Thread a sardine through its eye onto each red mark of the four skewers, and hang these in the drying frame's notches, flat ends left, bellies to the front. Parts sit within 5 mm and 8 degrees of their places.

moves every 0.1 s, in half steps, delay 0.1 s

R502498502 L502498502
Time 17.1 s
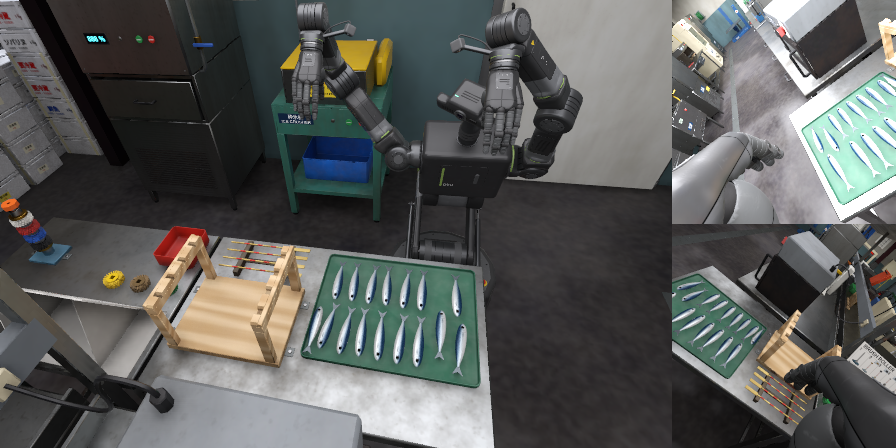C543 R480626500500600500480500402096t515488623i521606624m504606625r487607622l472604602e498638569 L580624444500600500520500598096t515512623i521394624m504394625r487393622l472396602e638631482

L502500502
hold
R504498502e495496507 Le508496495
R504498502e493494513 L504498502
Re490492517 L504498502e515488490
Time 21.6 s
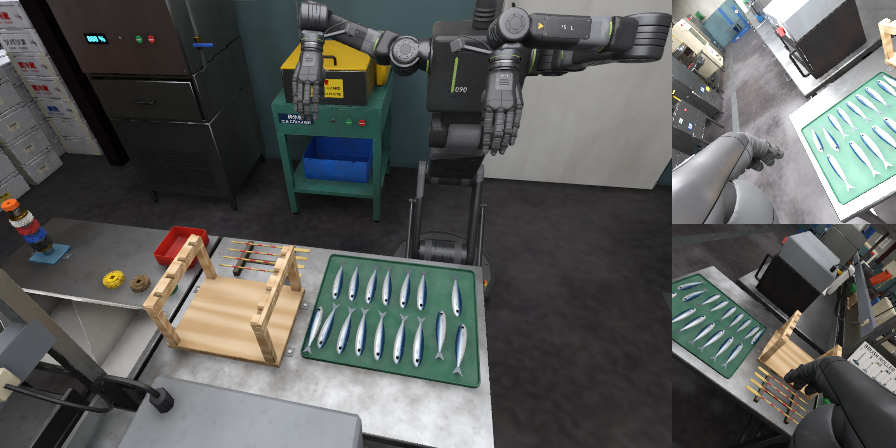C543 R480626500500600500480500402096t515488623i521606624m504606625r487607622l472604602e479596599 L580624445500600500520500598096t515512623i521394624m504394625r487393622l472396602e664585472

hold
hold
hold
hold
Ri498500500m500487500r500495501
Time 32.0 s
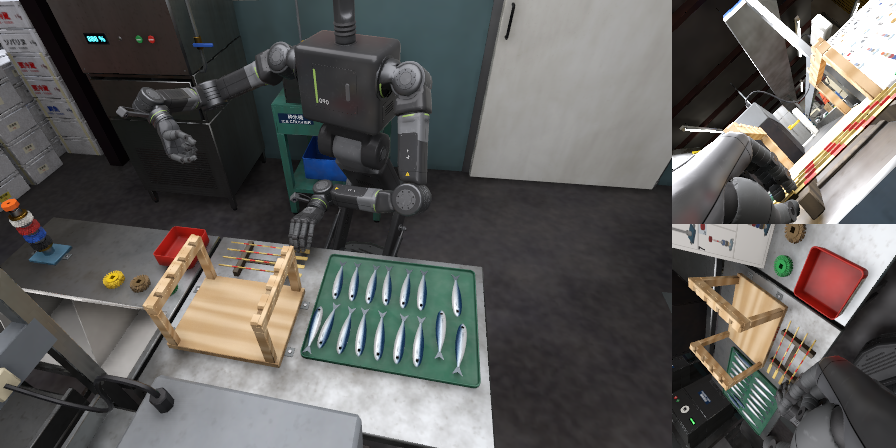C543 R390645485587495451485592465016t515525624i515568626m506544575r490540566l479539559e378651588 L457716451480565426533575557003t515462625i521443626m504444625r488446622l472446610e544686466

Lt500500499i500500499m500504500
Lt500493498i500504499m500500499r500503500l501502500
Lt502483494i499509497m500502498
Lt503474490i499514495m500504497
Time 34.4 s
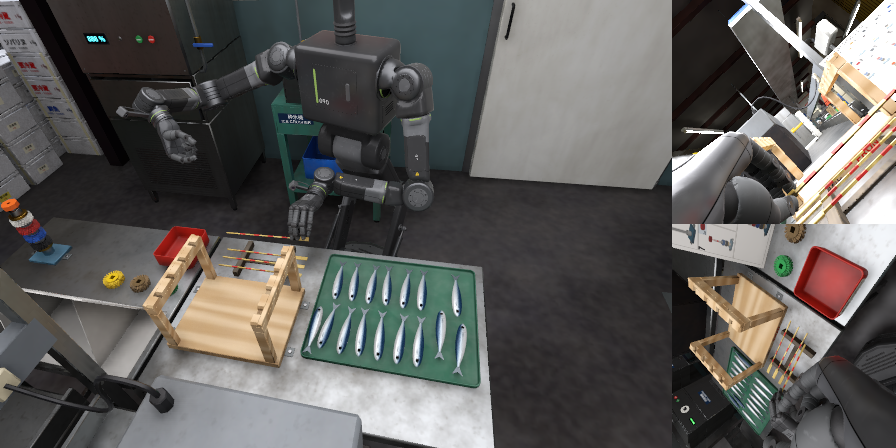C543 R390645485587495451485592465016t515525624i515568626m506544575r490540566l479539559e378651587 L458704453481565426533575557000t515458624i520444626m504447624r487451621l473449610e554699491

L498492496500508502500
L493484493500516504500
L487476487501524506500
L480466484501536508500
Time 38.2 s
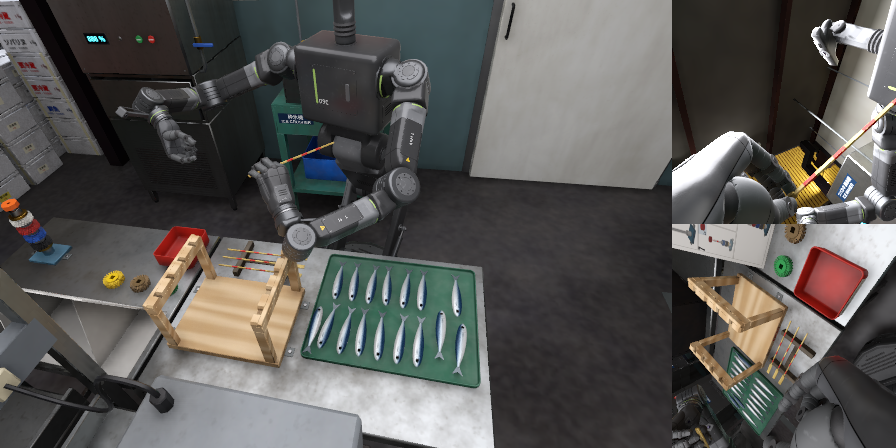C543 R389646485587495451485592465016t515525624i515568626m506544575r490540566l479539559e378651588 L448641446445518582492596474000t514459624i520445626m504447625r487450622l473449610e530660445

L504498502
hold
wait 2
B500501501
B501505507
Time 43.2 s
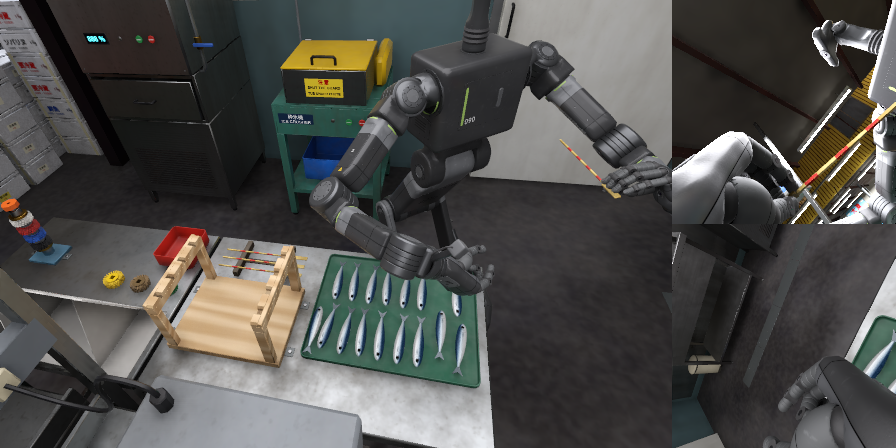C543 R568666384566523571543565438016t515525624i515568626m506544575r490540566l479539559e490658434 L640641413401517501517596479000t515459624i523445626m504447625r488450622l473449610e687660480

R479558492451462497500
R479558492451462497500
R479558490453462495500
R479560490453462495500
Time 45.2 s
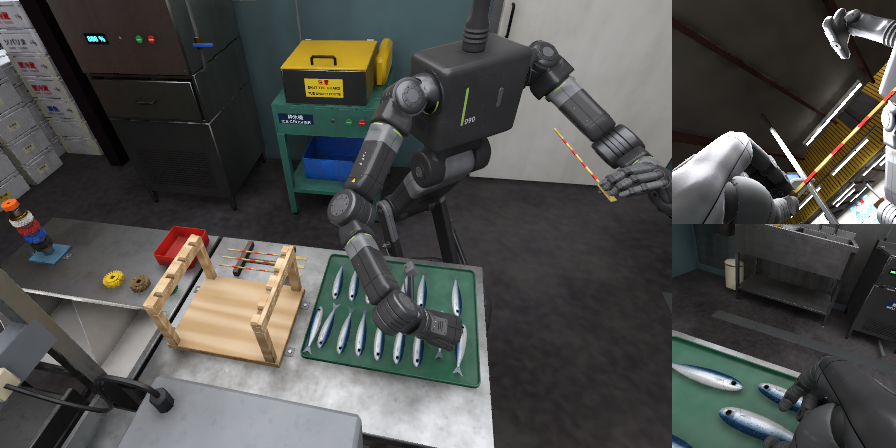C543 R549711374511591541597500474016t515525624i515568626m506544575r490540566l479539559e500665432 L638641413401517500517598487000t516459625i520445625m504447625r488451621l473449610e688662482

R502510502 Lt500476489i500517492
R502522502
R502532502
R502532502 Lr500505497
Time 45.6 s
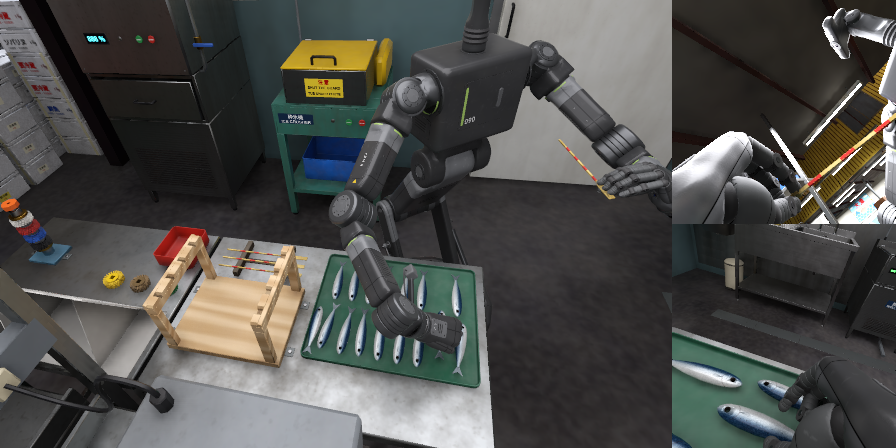C543 R550715374511591541597500474016t515525624i515568626m506544575r490540566l479539559e501666432 L638641413401517500517598487000t517461625i526448625m504447625r488448622l473449610e688662482

R502524502
R500512502t499505500i500494500
hold
Rt499505500i500494500
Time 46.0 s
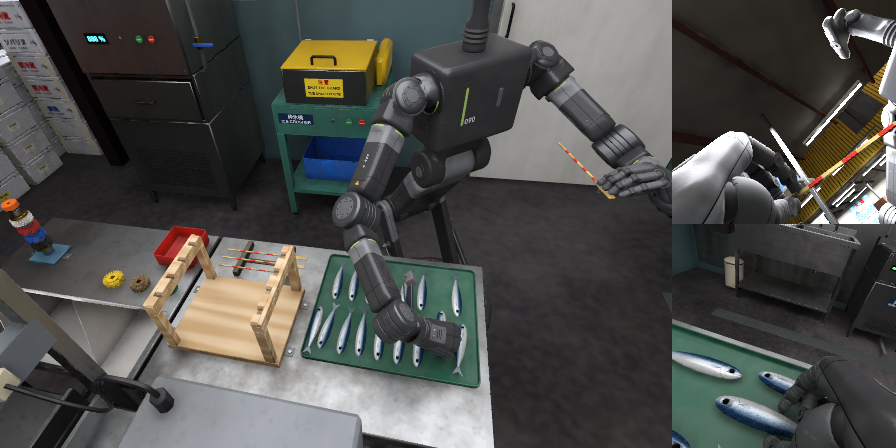C543 R550718374511591541597500474012t516528624i515565626m506543575r490540566l479539559e503667431 L638641413401517500517598487000t517461625i526448625m504447625r487449622l473449610e688662482

Rt500505500i501493500
Rt499501500i500497500 Lt499474488i493516492
Rt500509498i502490497m500500498l500500499
Rt501517494i503482493m500500497r500500497l500500497
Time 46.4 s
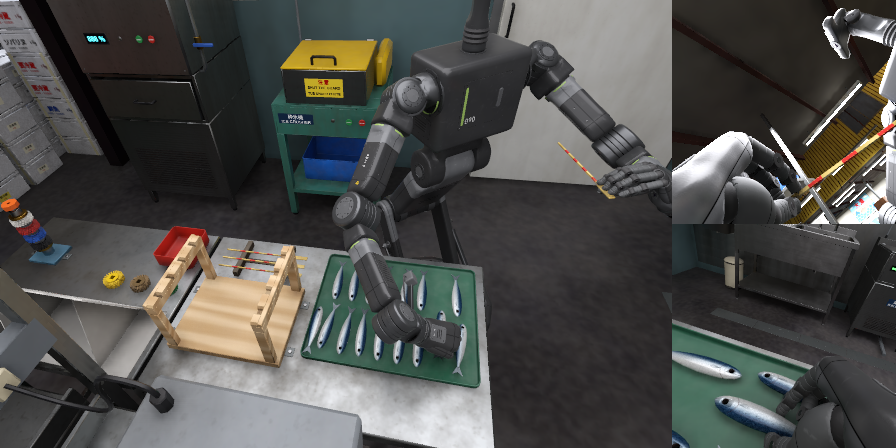C543 R550718374511591541597500474009t516529625i515562626m506544575r490540566l479539559e503667431 L638641413401517500517598487000t517461625i525448625m504447625r487449622l473449610e688662482

Rt501524491i504478490
R502498504i503480491m500500497r500500497
R502490504i504479492m500500497r500500497l501500498 L502498502
R507478509502500500500t501523492i504479492m500500497r500500497l501501498 Lm501503498r502506497
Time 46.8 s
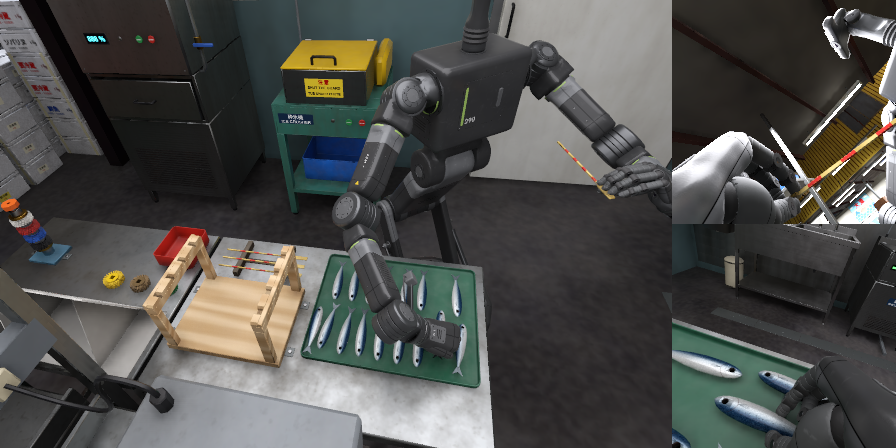C543 R550718374511591541597500474006t516531624i516560625m507544571r490540562l479539556e503667432 L637641413401517500517598487000t517461625i525448625m504447625r487449621l473449610e688662482

R512464517508500501500t501516496i502485495m500500497r500500497l501501498
R522454534517502504500t502509498i498489496m500500497r500500497l500500498
R536446552527504507500t504509498m500500497l500500498 Lt499474488m500503499r501505498
R550444573535506508500t504512497m500500497r500501498l500500498e488498505
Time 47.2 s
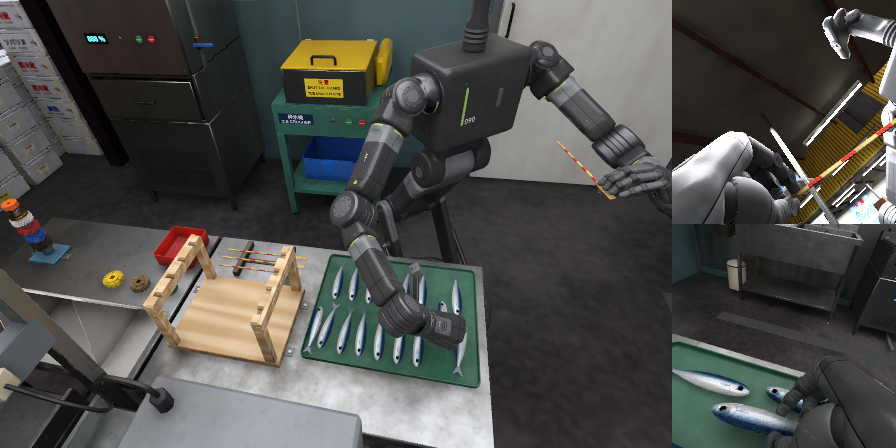C543 R554710380509586550596505473008t515530624i515561625m507544567r491540559l479540553e501666432 L638641413401517500517598487000t517461625i525448625m504447624r488449621l473449610e688661482

R562444588543508509500t503515496i502487496m500500497l500501498
R565446596547510511500t502517495i503485495m500500497r499501499
R567446599548510513500t502519494i503482494m500501498r499501499
R565446602548508513500t502521493i504480492l500501499
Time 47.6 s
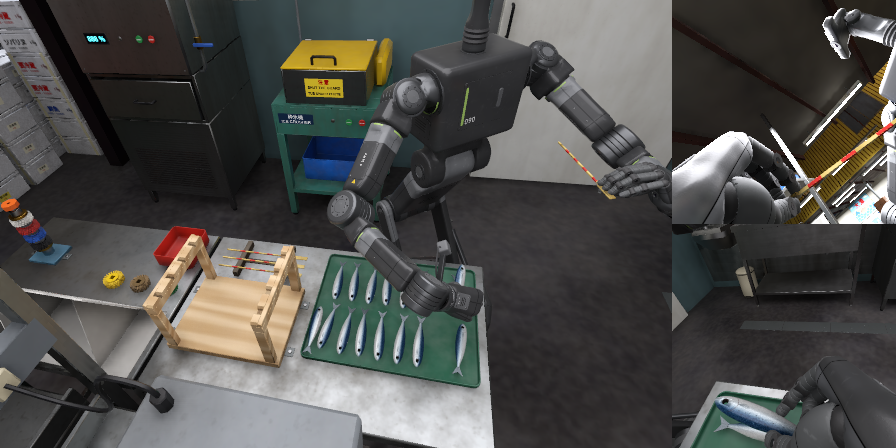C543 R566699398508568573593521471007t516531624i516561626m507544564r490541557l479541552e500668434 L638641413401517500517598487000t517461625i525448625m504447625r488449622l473449610e688662482

R565446602548508513500t502523492i503477491m500501499r500501499
R563446600548508513500r500501499
R563446600548508513500i504478491
R563444602548508513500r500502499
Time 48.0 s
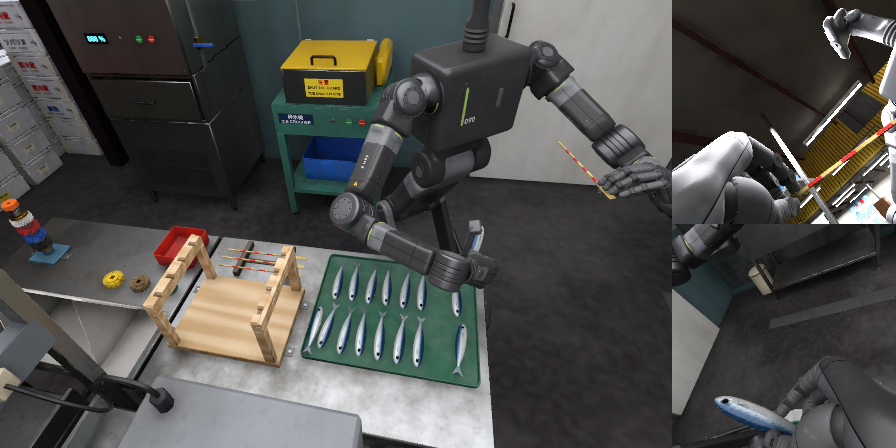C543 R579688418507542590589537476007t516531624i515560625m507545563r490542556l478542551e501671436 L638641413401517500517598487000t517461625i525448625m504447625r488449622l473449610e688662482

R561442600546508513500
R559444600546508513500
R559442602548508515500e511518513
R559442602548508515500
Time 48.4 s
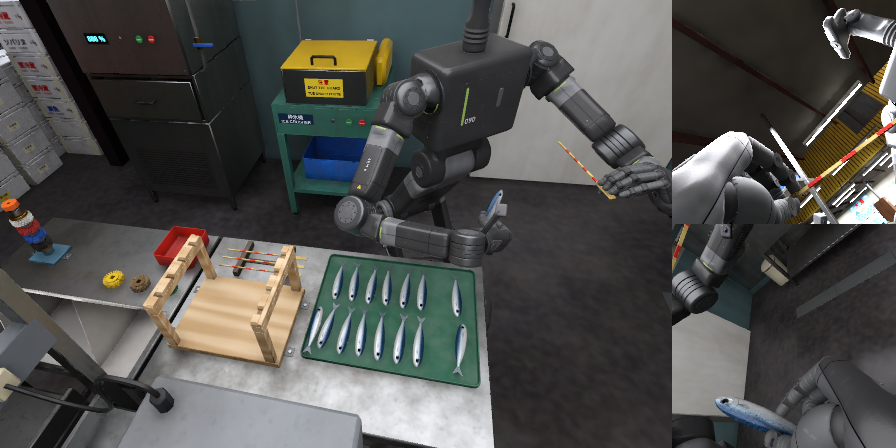C543 R592676438510513599584552485007t516531624i515560625m507545563r490543556l478542551e504676439 L638641413401517500517598487000t517461625i525448625m504447625r488449622l473449610e688661482

R558440604550508515500
R557440602550506515500
R555438603550506517500
R553440595546506515500
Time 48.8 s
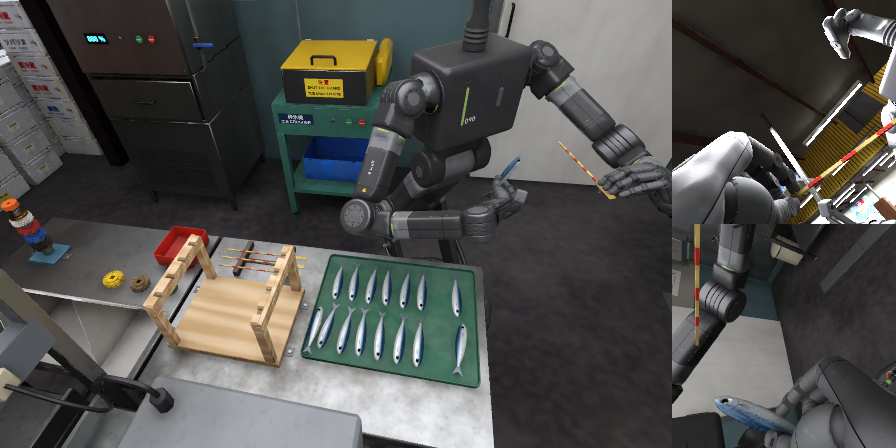C543 R603663458514480597578563501007t516531624i515560625m507545563r490543556l478542551e508681442 L638641413401517500517598487000t517461625i525448625m504447625r488449622l473449610e688661482

R549442581540506514500
R546448557531504511500 Li495515493r500506497
R542452532521502508500
R537460510512502503500
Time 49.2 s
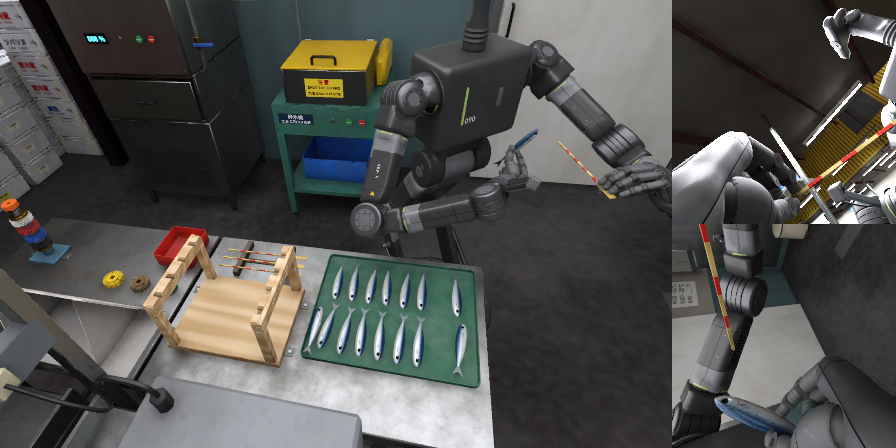C543 R613651470519460590573566514007t516531624i515560625m507545563r490543556l478542551e515685443 L638641413401517500517598487000t517461625i527448625m504447624r488449621l473449610e688661481

R530468497t502516495i503485495
R523476493t501510497i502490497 Lt499473488i493515493r502507497
R513484495
R506492497
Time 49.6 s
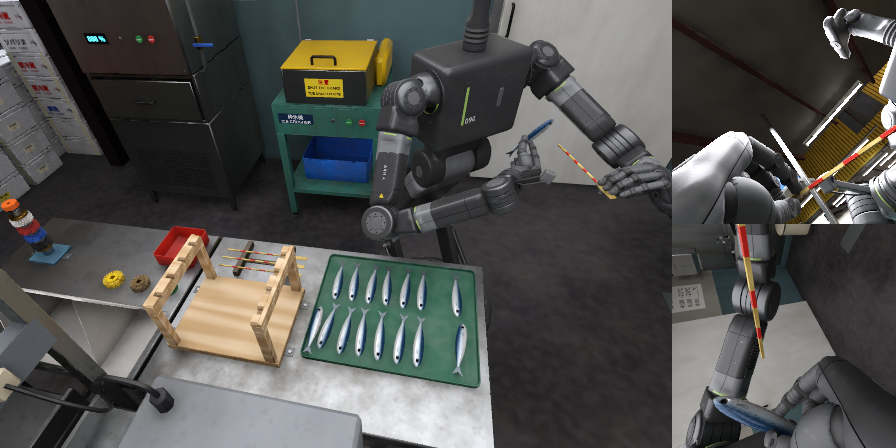C543 R618646469519458589573566515008t516530624i516561626m507545563r490543556l478542551e521684440 L638641413401517500517598487000t517461625i527449624m504448624r488449622l473449610e688661482

R502496500
Lt499472488r500506497
hold
hold
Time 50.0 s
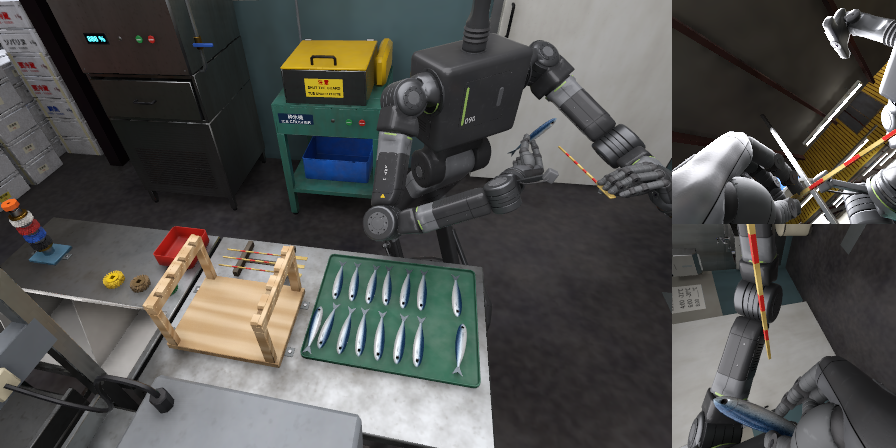C543 R619646469519458589573566515008t516530624i516561626m507545563r490543556l478542551e522684440 L638641413401517500517598487000t516462625i527450624m504448624r488449622l473449610e688661482

Lr501507496
R498498502
R496498502
hold
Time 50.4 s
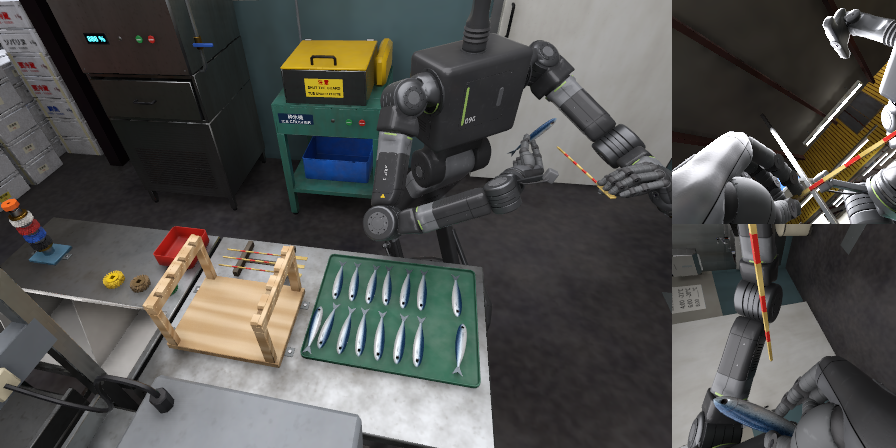C543 R619646469519458589573566515008t516530624i516561626m507545563r490543556l478542551e521684440 L638641413401517500517598487000t516462625i527450624m504448624r488449621l473449610e688661482

hold
hold
R499500506
R499500512
R500500514 Lt500471487r501505497
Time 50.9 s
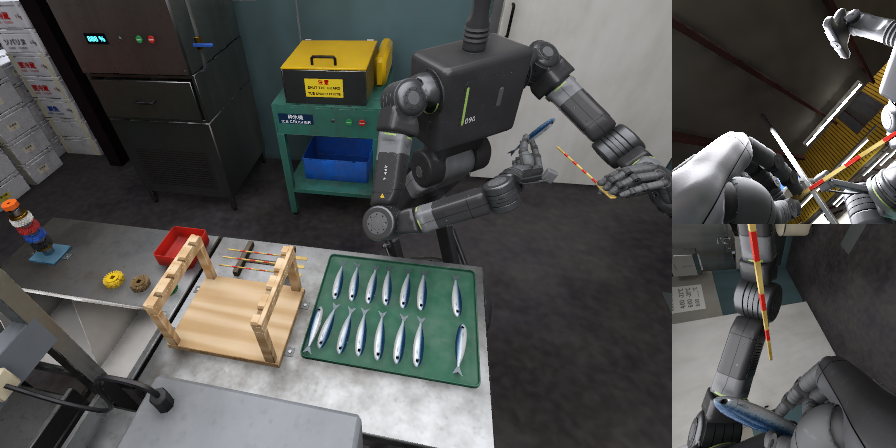C543 R618646469519458589573566515008t516530624i516561626m507545563r490543556l478542551e521684440 L638641413401517500517598487000t516462625i527450624m504448624r488449621l473449610e688661482

R500500514
hold
R499498506
Lm501503498r500504498
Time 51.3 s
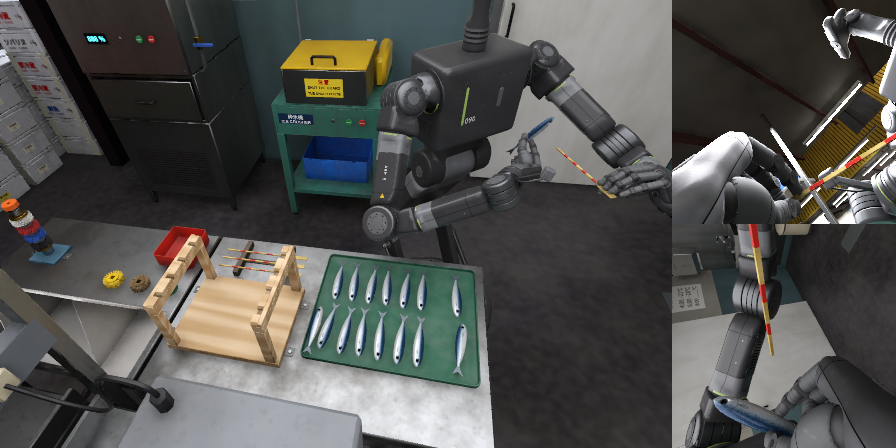C543 R618646471519458589573566515008t516530624i516561626m507545563r490543556l478542551e521685441 L638641413401517500517598487000t516462625i527450624m504448624r489448621l473449610e688661482

hold
hold
R500500502 L498498502502500500500
R500502500498500502500 L498498502504500500500t501471487m500502499r501506497
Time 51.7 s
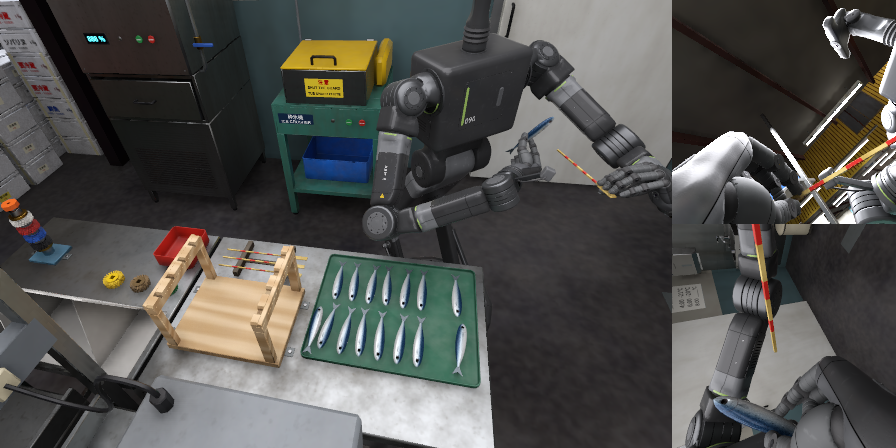C543 R618646471519458589573566515008t516530624i516561626m507545563r490543556l478542551e521685441 L638641413401517500517598488000t516462625i527450624m505447624r488448621l473449610e688661482

R502504498 L498498502506498499500
R504506496496502500500 L498496500508498501500
R506508495494504501500 L498496500512496501500
R506510495494504503500 L498496500514496500500
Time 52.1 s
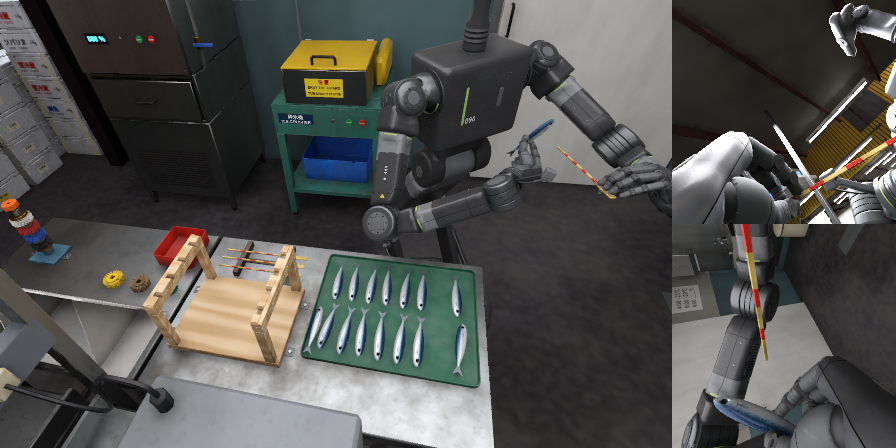C543 R619648470521461590573567513008t516530624i516561626m507545563r490543556l478542551e521684441 L638641412401517500517598493000t516462625i527450624m505447624r489448621l473449610e689662483

R506510495494504503500 L498496500514496500500
R506510495494504501500 L496496500512496501500
R506508495494504501500 L498496500512496499500t502470486r500505498
R504508496494502503500 L498496500510496499500
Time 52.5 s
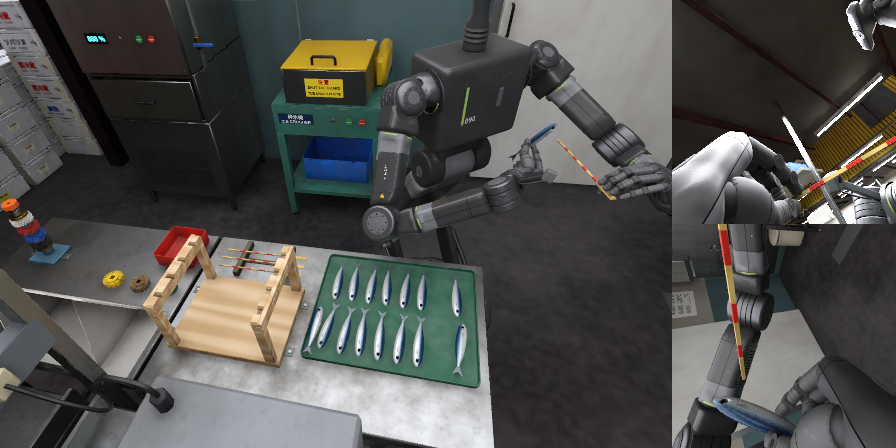C543 R621650469524464590572569508008t516530624i516561626m507545563r490543556l478542551e521684440 L637640412401517498517598503000t516462625i527450624m505447624r488448621l473449610e691663486

R502504498 L498496500508496501500
R502504500
L498498502502500500500
Lm499503499r501506497
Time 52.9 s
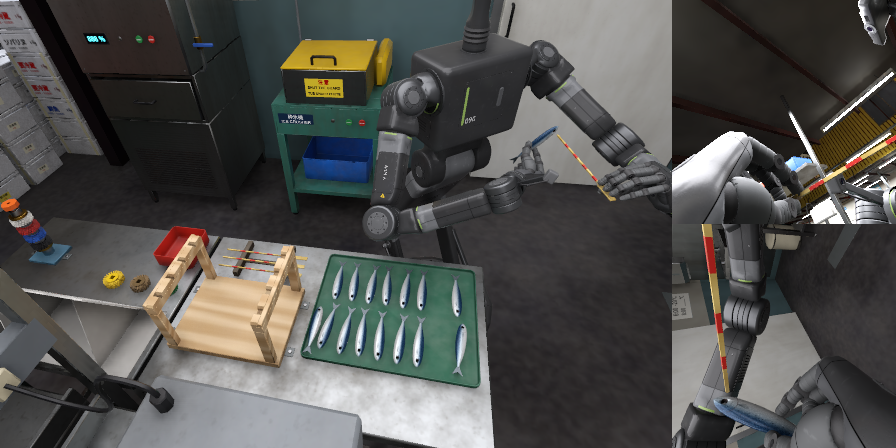C543 R621652468524466591572569507008t516530624i516561626m507545563r490543556l478542551e521683439 L637640412401517498517598507000t516462625i527450624m505447624r488447621l473449610e692663487

R498498502
hold
Lm500504498
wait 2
L498496500
hold
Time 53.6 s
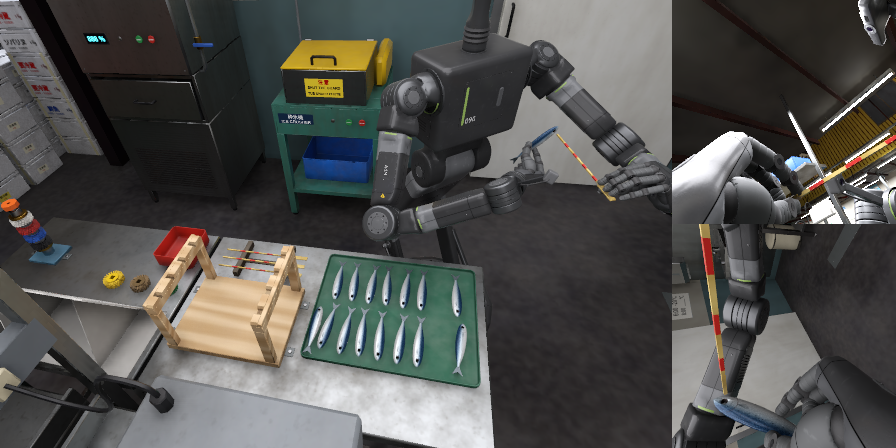C543 R621651468524466591572569507008t516530624i516561626m507545563r490543556l478542551e521683439 L637640412402517498517598507000t516462625i527450624m504447624r488448621l473449610e692663487

hold
hold
R500500496
R501502490
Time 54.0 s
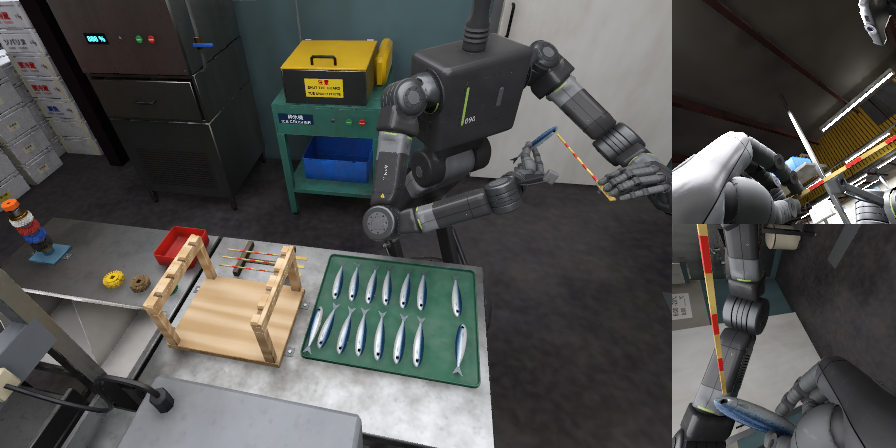C543 R621652468524466591572569507008t516530624i516561626m507545563r490543556l478542551e521683439 L637640412402517498517598507000t516462625i527450624m504447624r488448621l473449610e692663486

R503500488
R503500488t502511497i501490497
R501498488
R499498488 Lt503470486r500505498
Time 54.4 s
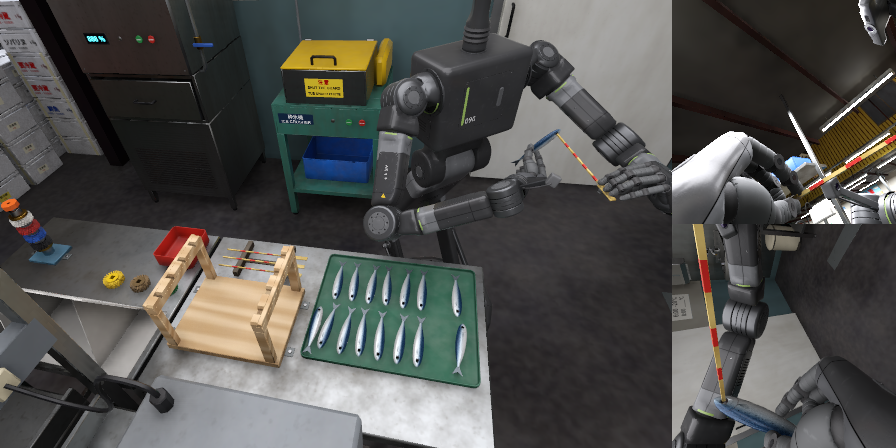C543 R622652465524466591572569507008t517530624i516561626m507545563r490543556l478542551e522683439 L637640412402517498517598507000t516462625i527450624m504447624r488448621l473449610e692663486

R499498492
hold
hold
Lr501506497
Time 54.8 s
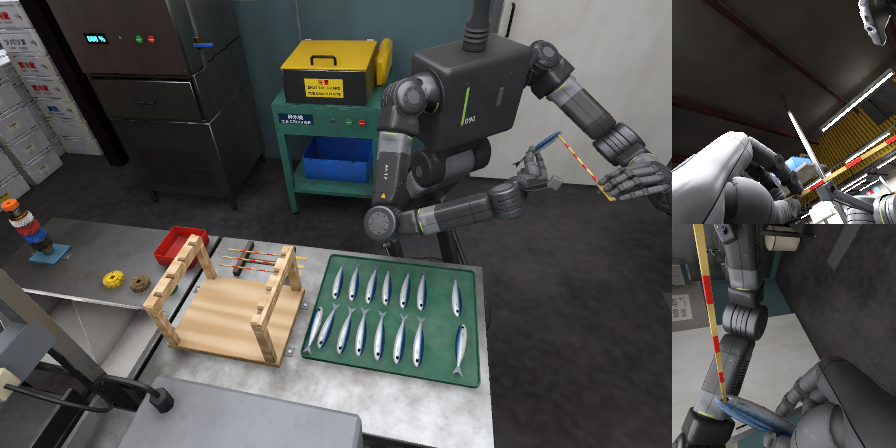C543 R622652464524466591572569507008t517530624i516561626m507545563r490543556l478542551e522683438 L637640412402517498517598507000t516462625i527450624m504447624r488448621l473449610e692663486

hold
R500498500
R499498494
R500498484
R499500474498502498500
R502500462
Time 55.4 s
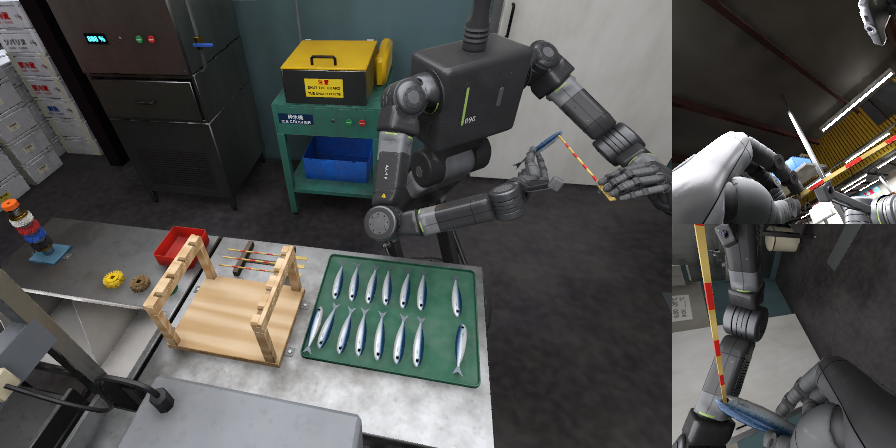C543 R622652461524466591572569507008t517530624i516561626m507545563r490543556l478542551e522682437 L637640412402517498517598507000t517462625i527450624m504447624r488448621l473449610e692663486

R501500452
R502500445
R502500445500500498500
R504500445
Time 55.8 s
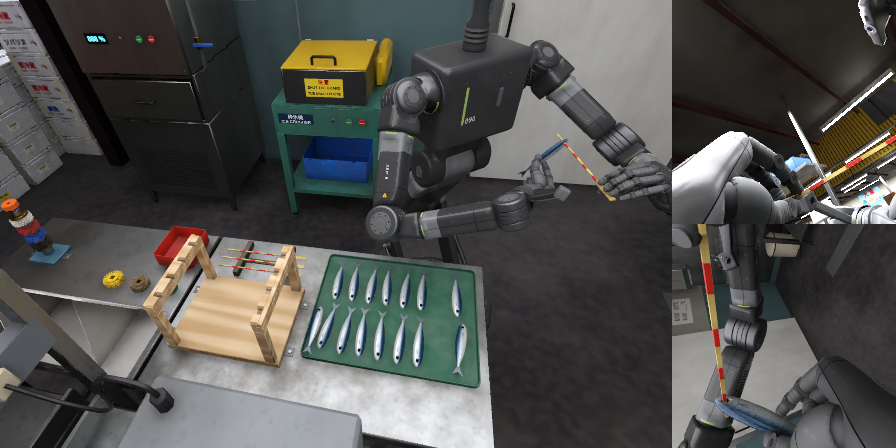C543 R622653451525466591572569506008t517530624i516561626m507545563r490543556l478542551e524680435 L637640412402517498517598507000t517462625i527450624m504447624r488448621l473449610e692663486

R504498445t500511497
R504500443 Lt503469485r501505498
R502500443498502498500
R502500443
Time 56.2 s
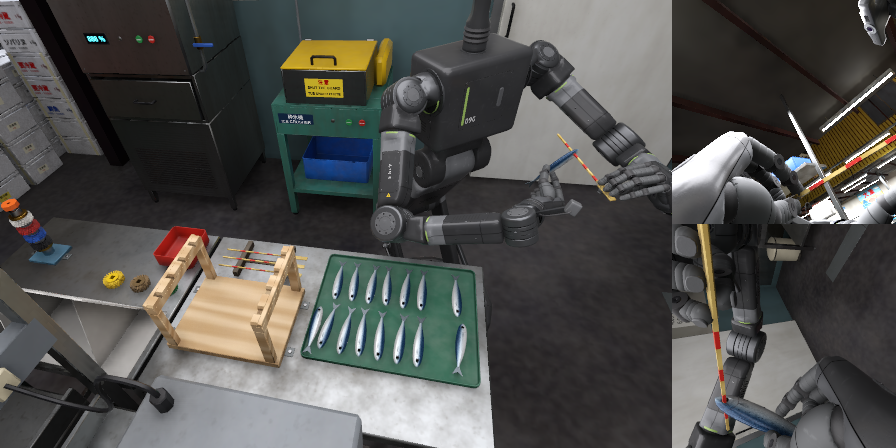C543 R623653440524466591573568506008t517530624i516561626m507545563r490543556l478542551e528677431 L637640412402517498517598507000t517462625i527450624m504447624r488448621l473449610e692663486

R502498443
R504500443
R504500445
R503500449500500498500
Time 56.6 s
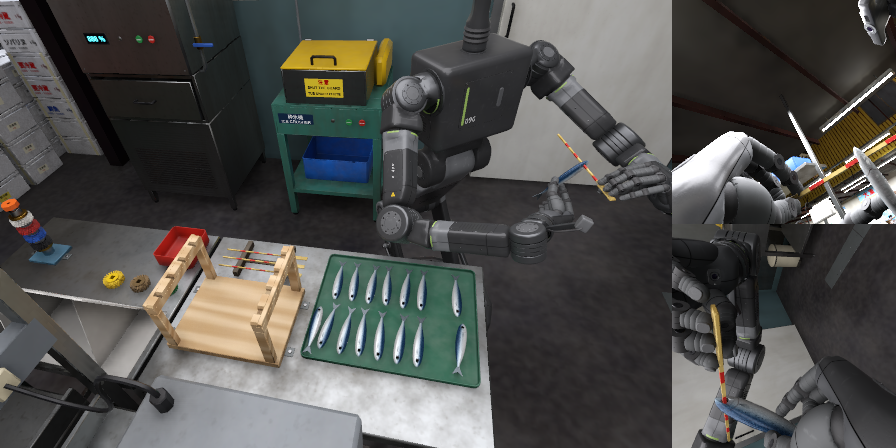C543 R624653428525467591573568505008t516530624i516561626m507545563r490543556l478542551e532674427 L637640412402517498517598507000t517461625i527450624m504447624r488447621l473449610e692663486

R501498456
R500498466
R502498480498502500500
R501500490
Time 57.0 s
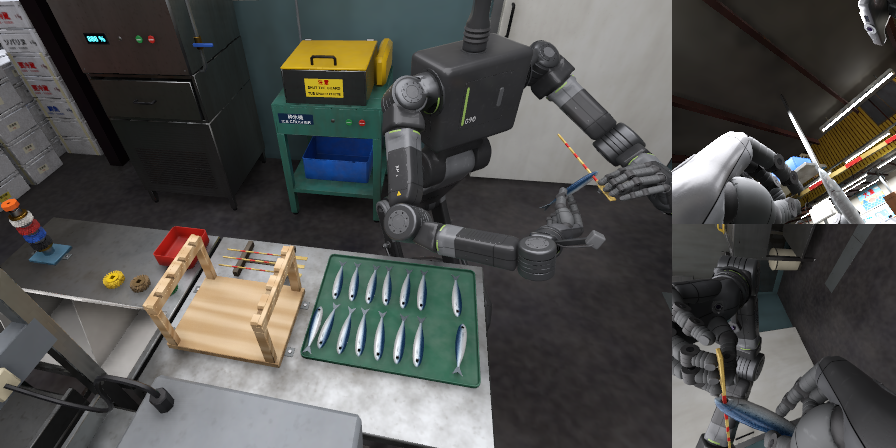C543 R624653419524466591574567505008t516530624i516561626m507545563r490543556l478542551e535671425 L637640411402517498517598507000t517461625i527450624m504447624r488447621l473449610e692663487

hold
hold
hold
R500498498
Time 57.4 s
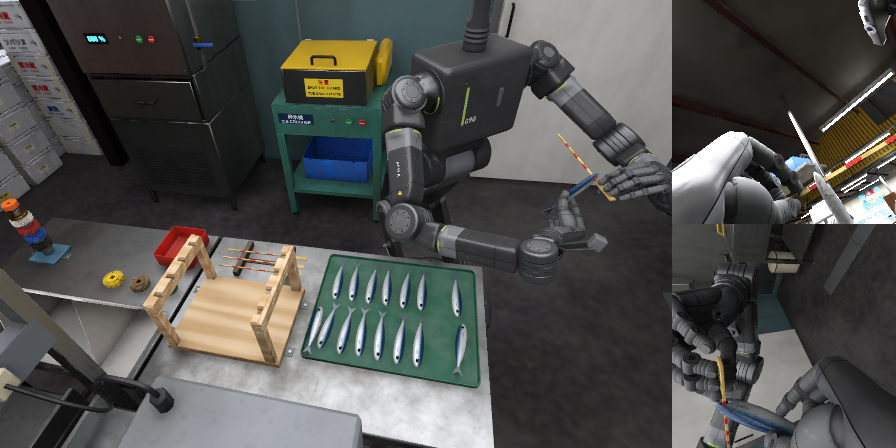C543 R624654418525467591574567504008t516530624i516561626m507545563r490543556l478542551e535671424 L637640412402517498517598507000t517461625i527450624m504447624r488447621l473449610e692663487

R499498494
R499498494
Rt500508498i501492497
Rt500503499i500497499 Lt504469485
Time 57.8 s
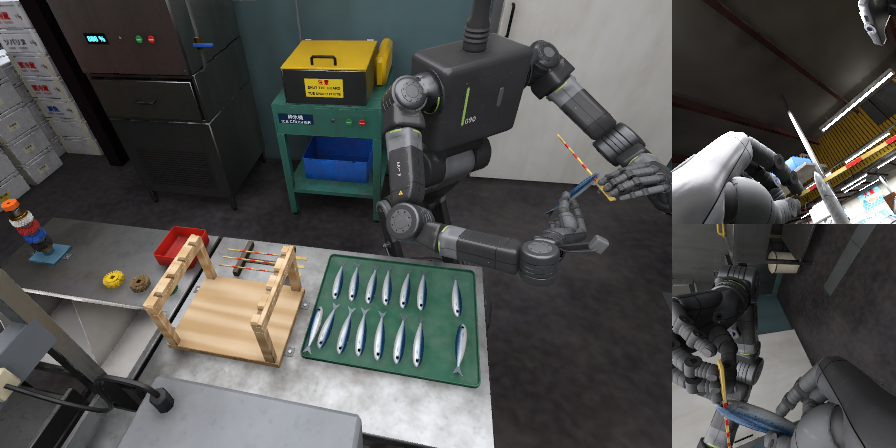C543 R624654417525467591574567504008t516530624i516561626m507545563r490543556l478542551e536670424 L637640411402517498517598507000t517461625i527450624m504447624r488447621l473449610e692663487

Rt500499500i500501500
R498506502t500499500i500501500
R498516502t500498500i500502500
R498536502t500498500i500502500
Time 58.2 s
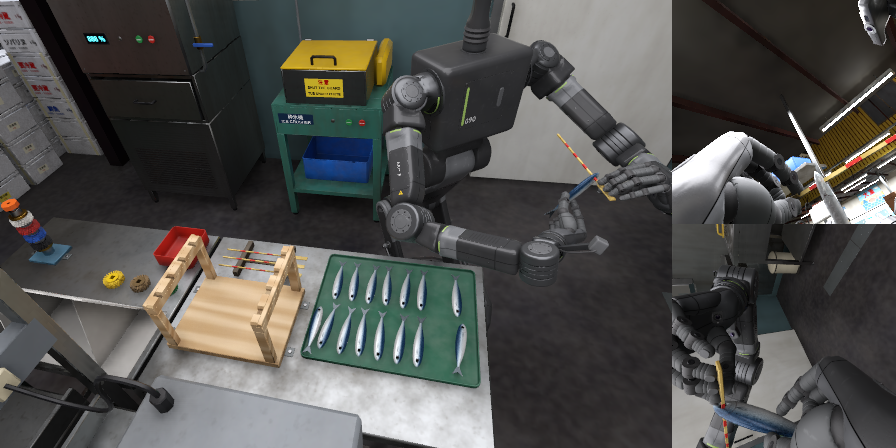C543 R624655417525467591574567504011t516528624i515563626m507545563r490543556l478542551e536671424 L637640412402517498517598507000t517461625i527449624m504447624r488447621l473449610e692663487

R500552502t500495500i500507500m500500502r500499501l500499501
R498566502t500497500i500506500r500499502
R494574499496498498500t499498500m500499507r500498506l500498505
R481574488485498496500i499501500m500500506r500499504l500499504
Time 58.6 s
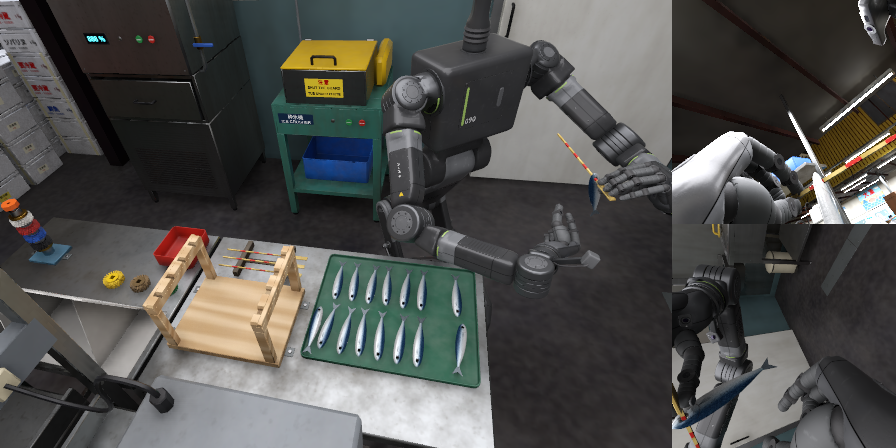C543 R624668417525468591574567504017t516525624i515569626m507545565r490542558l478540552e537674427 L637640412402517498517598507000t517461625i527449624m504447624r488447621l473449610e692663487

R465564476475498495500m499500506r500497504l501498504
R445554460461498492500i500499500m499499505r500499505l501498503
R430546447448496487500l501499503
R421542438442494486500m500499503 L498498502
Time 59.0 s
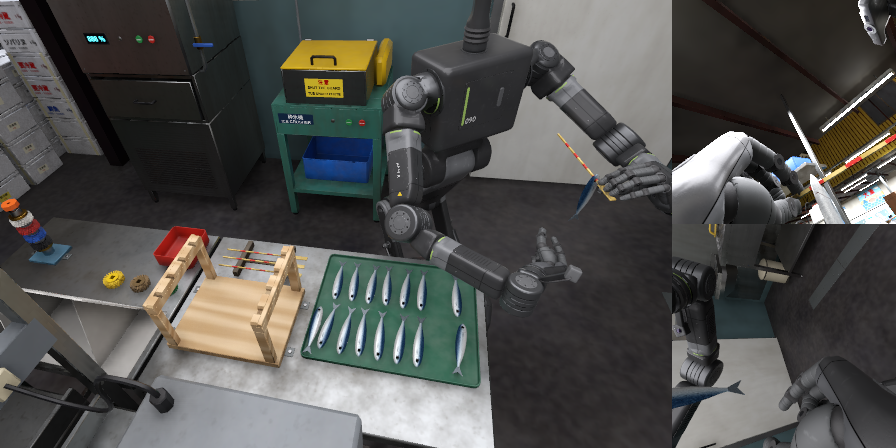C543 R614680410522489597578562489017t515524624i515569626m506543573r490540564l479538558e533672425 L637640412402517498517598507000t517461625i527449624m504447624r488447621l473449610e692663487

R414540433438492487500
R412540433438492487500r500500501l500501501
R414538433438492487500
R414538433440490486500
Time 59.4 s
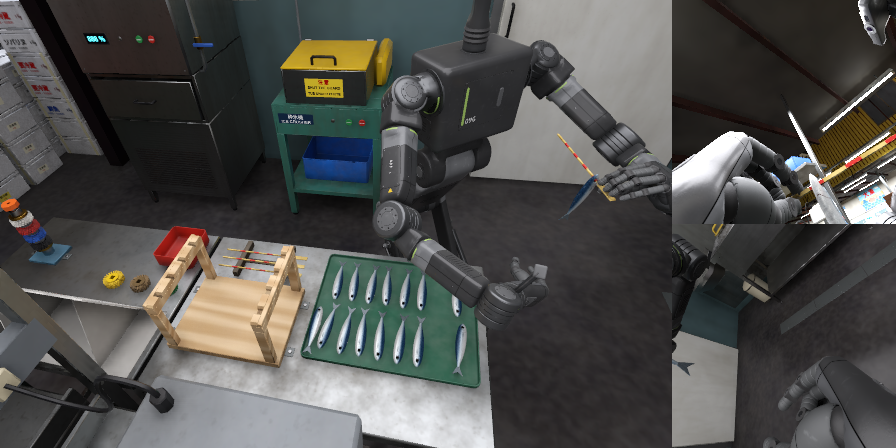C543 R597691396518528594584546471017t515524624i515569626m506543574r490540566l479539559e525667423 L637640411402517498517598507000t517461625i527449624m504447624r488447621l473449610e692663487

R414538431438490487500e457474491
R414540431438488487500
R412540431438488489500
R414540433440488488500
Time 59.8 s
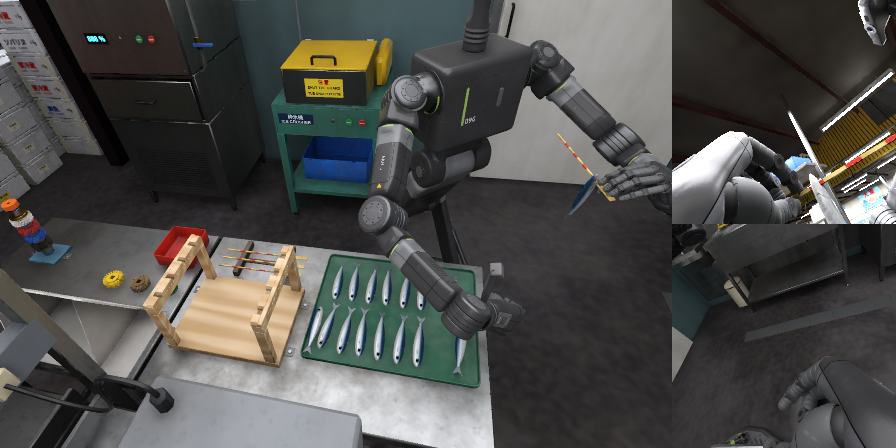C543 R579700381515563576589524462017t515524624i515569626m506543574r490540566l479539559e517662422 L637640411402517498517598507000t517461625i527449624m504447624r488447621l473449610e692663487

R414538433441488490500
R421534438443488492500
R432530447451490493500
R452522465465492496500
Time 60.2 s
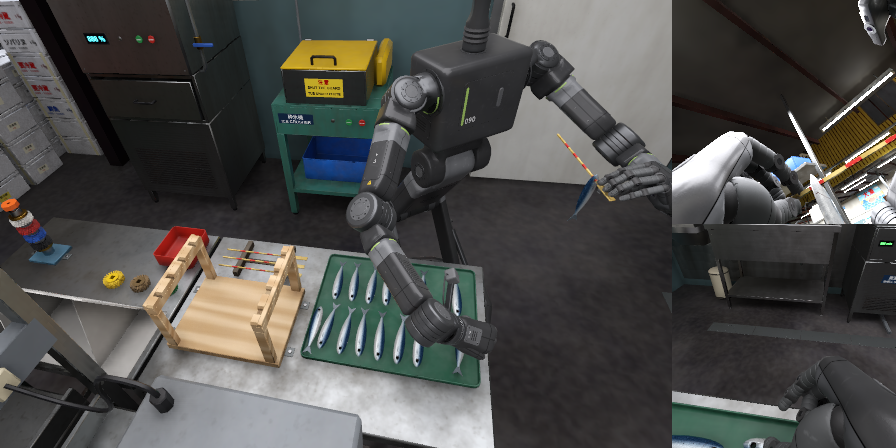C543 R563709367515586549593505464017t515524624i515569626m506543574r490540566l479539559e510661423 L637640411402517498517598507000t517461625i527449624m504447624r488447621l473449610e692663487

R470512479477494496500
R489502491488498499500
hold
hold
